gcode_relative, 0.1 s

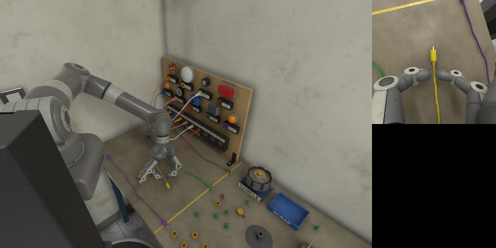R 285 -278 30, -43 -2 -90, -27 96 10, 10, tips 0 -18 158, 30 124 157, 0 16 160, -30 124 157. Base. Camera -367 -329 798, 82 -6 -58, -7 -100 0

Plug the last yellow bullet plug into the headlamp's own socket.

G91 G1 X0.0 Y0.0 Z0.0 A0.0 B0.0 C0.0 S6.3
M100 (thumb) 0.0 1.0 -0.5
